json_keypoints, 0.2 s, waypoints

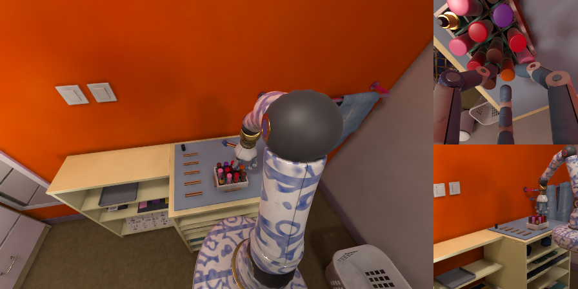R 420 -51 955, 3 2 -100, 49 -87 0, 29, tips 0 -22 147, 20 12 147, -19 11 147. Base. Camera 19 137 1551, 67 -12 -73, -18 -98 0
{"arm": {"points": [415.9, -53.4, 1075.1, 407.5, -29.5, 955.3, 431.7, -72.4, 955.2], "thumb": [0.0, -22.2, 146.5], "index": [20.1, 11.7, 146.6], "middle": [-19.4, 11.2, 146.7]}, "base": [0.0, 0.0, 0.000]}

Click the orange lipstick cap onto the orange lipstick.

{"arm": {"points": [418.1, -51.9, 1077.0, 410.8, -35.9, 957.0, 427.9, -66.4, 957.0], "thumb": [0.0, -12.2, 146.5], "index": [13.1, 7.7, 146.6], "middle": [-11.4, 6.2, 146.7]}, "base": [-0.1, -0.1, 0.000]}
